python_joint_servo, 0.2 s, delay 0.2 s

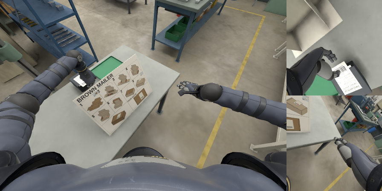R joints 43 65 -70 127 30 -68 68, 441 -243 945, -7 0 -100, 100 0 -7, 30, tips 56 104 75, 27 143 97, 5 154 102, -18 145 98, -40 123 85. L joints 52 40 -55 63 62 -85 -111, 591 390 895, 35 47 -81, 49 64 59, 36, tips 15 -21 124, 23 -72 125, 6 -72 125, -10 -40 67, -21 -39 60. Torso joints 807. Base. Head 0 59. Camera 119 0 1503, 52 0 -85, 0 -100 0
right.servo_j([0.748, 1.128, -1.221, 2.209, 0.523, -1.186, 1.190])
right.gripper.move(0.030)
right.move_thumb(0.056, 0.104, 0.075)
right.move_index(0.027, 0.143, 0.097)
right.move_middle(0.005, 0.154, 0.102)
right.move_ring(-0.018, 0.145, 0.098)
right.move_little(-0.040, 0.123, 0.085)
left.servo_j([0.906, 0.694, -0.953, 1.101, 1.080, -1.489, -1.945])
left.gripper.move(0.036)
left.move_thumb(0.015, -0.021, 0.124)
left.move_index(0.023, -0.072, 0.125)
left.move_middle(0.006, -0.072, 0.125)
left.move_ring(-0.010, -0.040, 0.067)
left.move_little(-0.021, -0.039, 0.060)
torso.move(0.807)
base.move(0.000, 0.000, 0.000)
head.move(0.001, 1.023)

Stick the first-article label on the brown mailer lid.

right.servo_j([0.749, 1.128, -1.221, 2.208, 0.524, -1.186, 1.189])
right.move_little(-0.040, 0.123, 0.084)
left.servo_j([0.909, 0.685, -0.954, 1.090, 1.076, -1.482, -1.955])
left.move_middle(0.006, -0.073, 0.125)
left.move_ring(-0.010, -0.040, 0.066)
left.move_little(-0.021, -0.039, 0.059)
head.move(0.000, 1.023)
